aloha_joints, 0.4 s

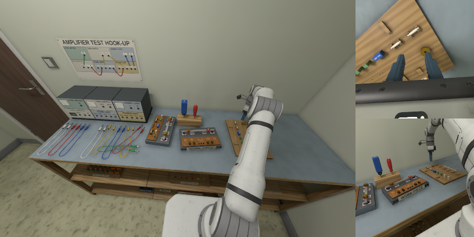R joints 24 59 52 0 70 -83, 717 -289 103, -1 1 -100, 86 -51 -1, 37. Torso joints 531. Base. Camera 6 157 717, 73 6 -68, 9 -100 0
[0.415, 1.030, 0.911, 0.004, 1.214, -1.449, 0.34, 0.531, 0.000, 0.000, 0.000]

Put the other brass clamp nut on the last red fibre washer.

[0.444, 1.166, 0.746, 0.002, 1.237, -1.620, 0.34, 0.531, 0.000, 0.000, 0.000]
